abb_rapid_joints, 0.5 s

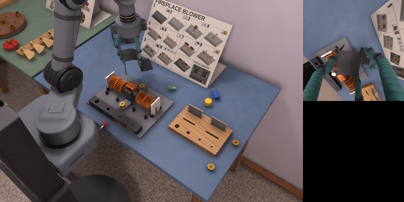R joints -38 41 16 108 -17 64 54, 516 77 150, 2 0 -100, 96 26 2, 88. Torso joints 684. Base. Camera -144 -595 940, 49 43 -76, 63 -78 -3
MoveAbsJ [-37.7,41.2,16.4,107.7,-17.3,64.4,53.7], vmax, fine, tool0;
g_MoveTo 88.2;
Set_torso [683.9];
Set_base [0.0,0.0,0.0];

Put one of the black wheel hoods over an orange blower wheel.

MoveAbsJ [-37.0,39.1,-1.2,127.4,-17.3,63.0,19.3], vmax, fine, tool0;
g_MoveTo 76.5;
Set_base [0.0,-0.1,0.0];
